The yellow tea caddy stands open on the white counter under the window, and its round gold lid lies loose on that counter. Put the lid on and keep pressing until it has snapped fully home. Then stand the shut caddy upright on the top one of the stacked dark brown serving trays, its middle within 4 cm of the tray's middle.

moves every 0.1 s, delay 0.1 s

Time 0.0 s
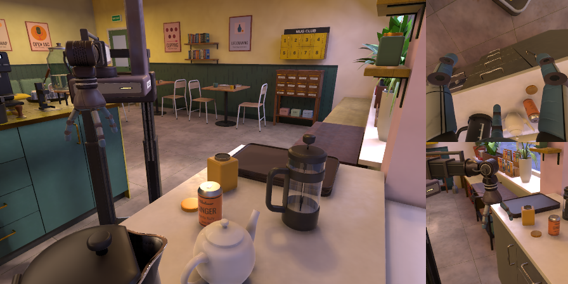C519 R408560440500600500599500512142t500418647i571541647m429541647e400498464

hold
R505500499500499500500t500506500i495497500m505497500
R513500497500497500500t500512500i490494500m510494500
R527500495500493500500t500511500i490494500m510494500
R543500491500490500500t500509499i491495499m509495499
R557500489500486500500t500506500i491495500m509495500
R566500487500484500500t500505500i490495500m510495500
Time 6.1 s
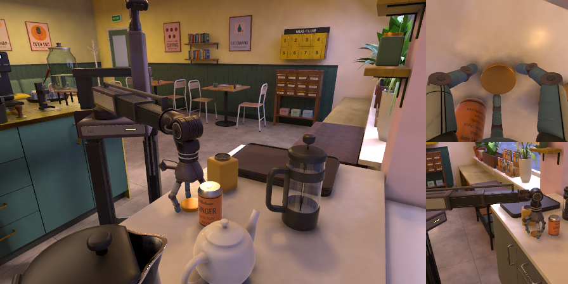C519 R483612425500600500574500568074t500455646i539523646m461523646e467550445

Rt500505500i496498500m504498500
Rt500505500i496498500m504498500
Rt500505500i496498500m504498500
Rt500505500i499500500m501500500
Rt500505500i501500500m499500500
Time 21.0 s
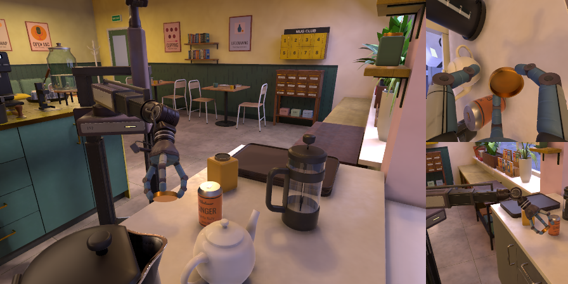C519 R469584398509562422493578562072t500457647i538522647m462521646e448546466

R504456473474500497500m517498497
R504454476474500497500i483497497
R503453480474500497500
R502453483475499497500
R502457487478499498500m518497498
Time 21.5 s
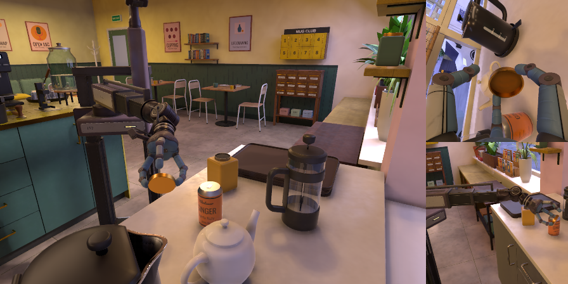C519 R470567389511533406497595532071t500457647i538522647m462521646e448547466

R501464491482499498500i482497497
R501474495487500499500m518498497
R501484497
Ri481496496m519498496
hold
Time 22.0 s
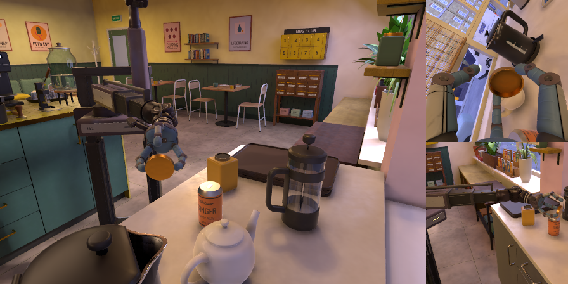C519 R470556386511516402498599516071t500457647i538522647m462521647e448547466

hold
R499499500
Ri480496496m519498496
R499500500
R500504500m520498496e499503500
R500510500e500509500
R500518500i479495496m520498496e500517500
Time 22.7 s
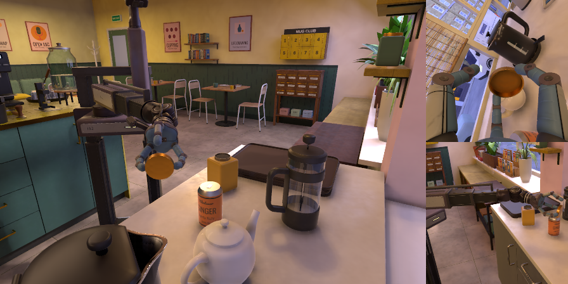C519 R470557386511516402498599515071t500457647i538522647m462521647e448547466

R500525500m520498495e500524500
R500532500e500528500
R500538500m521498495e500531499
R500537500i478496495e500531500
R500537500m521498495e500531500
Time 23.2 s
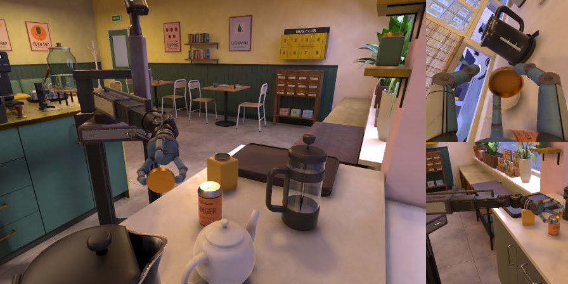C519 R470568386511517402498599517071t500457647i538521647m462521647e448558466

R500534500e499531500
R500535500i477496495e499531500
R500534500e499531500
R500534500m522498495e499531500
R500534500e499531500
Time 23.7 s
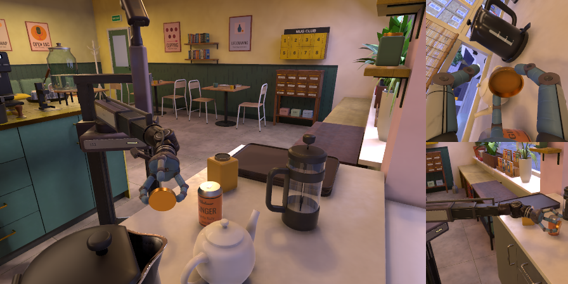C519 R470581386511517402498598517071t500457647i538521647m462521647e448570466

R500534500i476496495e500531500
R500534500e500531500
R500534500e500531500
R500534500m523498495e499531500
R500533500i476496494e499531500
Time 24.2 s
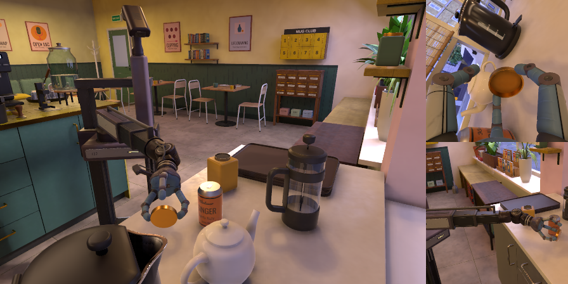C519 R470594386511517402498598517071t500457647i538521647m462521647e448583466

R500530500i475496494e499531501
R500524500e499528501
R500516500e499519501
Rm523497494
hold
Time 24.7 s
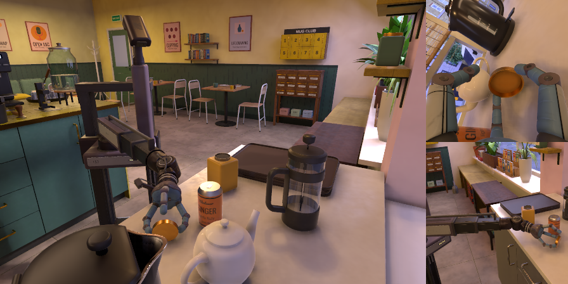C519 R470602386511516402498599515071t500457647i538521647m462521646e448593466

Ri474496494m524498495
Rm524498495
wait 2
R500501501
R499501502i473497493m525499494
R499502504
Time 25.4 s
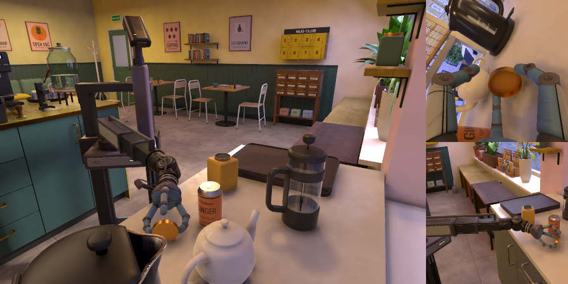C519 R470602387511516402498599515070t500457647i538521647m462521646e448593467

R499502505501500500500
R499502505
R499501506m526499494
R499501506i473498493
R499501507
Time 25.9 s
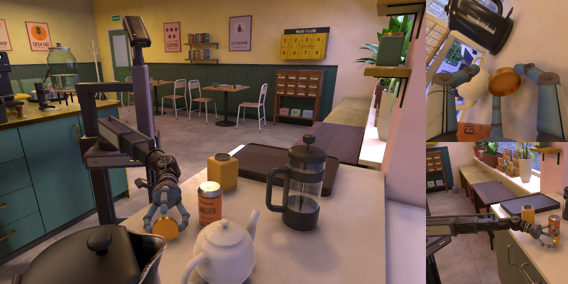C519 R470603389511516402498599516070t500457647i538520646m462521646e448593468

R499502507i472498493
R499502507
R499502507501500500500i472499493m527500494
R499502506
hold
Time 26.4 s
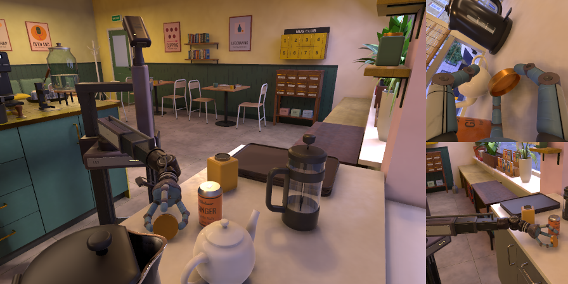C519 R470603391511517402498599516070t500457647i538520646m462521646e447593471

Ri471499493
hold
Rm528499494
hold
hold
R500502502501500500500i471500493
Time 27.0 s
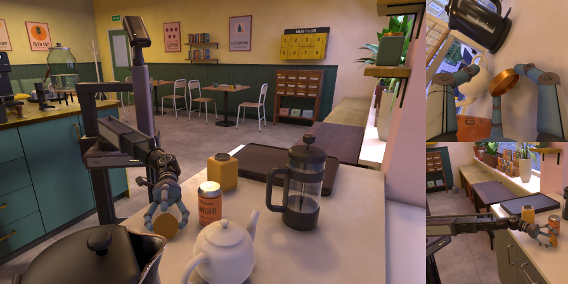C519 R470603391511517402498599517071t500457647i537520646m462522647e447593471

R499503503m529499493
R499504505502500500500
R499504506
R500505506502500500500
R500505506503500500500i470500493
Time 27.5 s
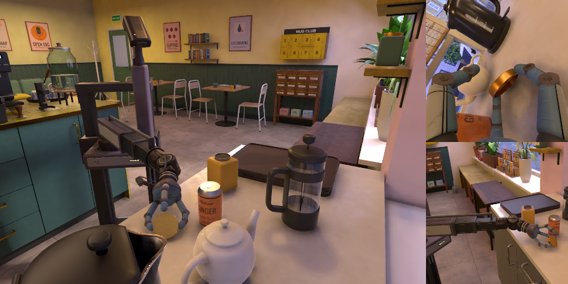C519 R469604393511518402498598518071t500457647i537521646m462522647e447593473

R500506505m530498493
R500505504503500500500
R499504503m530497492
Ri470498492
Rm530496492
